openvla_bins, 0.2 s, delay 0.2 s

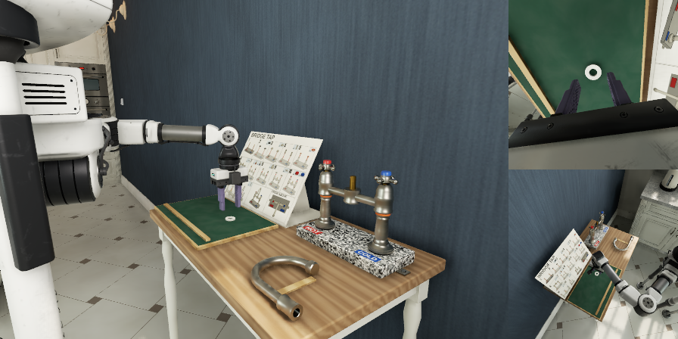R -78 113 981, 0 98 21, 83 -12 54, 46. Base. Camera 372, -1 -98 -20

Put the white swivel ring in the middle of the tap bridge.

128 134 129 128 128 128 108 128 128 128
